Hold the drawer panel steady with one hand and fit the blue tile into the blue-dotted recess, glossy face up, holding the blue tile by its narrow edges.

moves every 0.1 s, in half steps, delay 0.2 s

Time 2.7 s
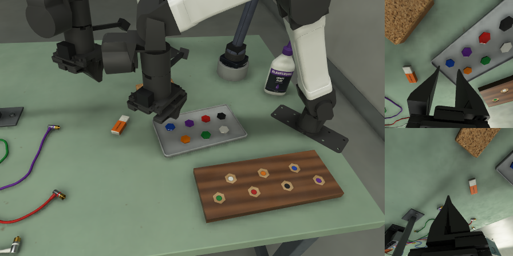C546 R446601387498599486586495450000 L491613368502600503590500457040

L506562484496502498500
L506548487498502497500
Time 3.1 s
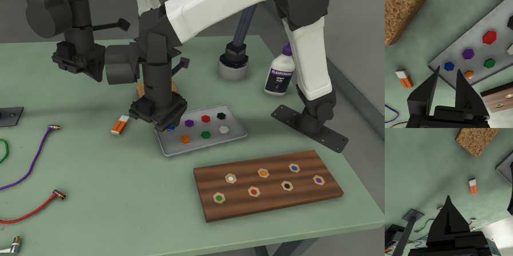C546 R446601387498599486586495450000 L491619367502600502590499456040

L505522492
hold
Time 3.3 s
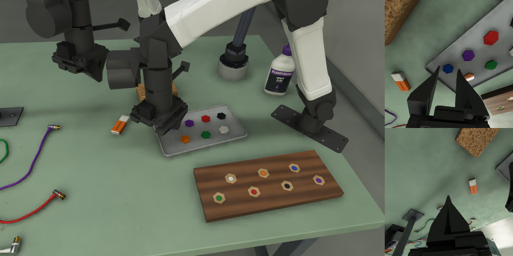C546 R446601387498599486586495450000 L491620367502600502590499456040

hold
hold
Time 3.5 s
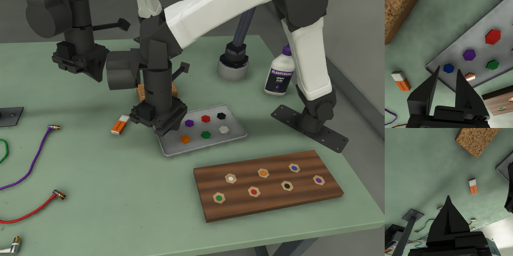C546 R446601387498599486586495450000 L491621367502600502590499456040

hold
hold
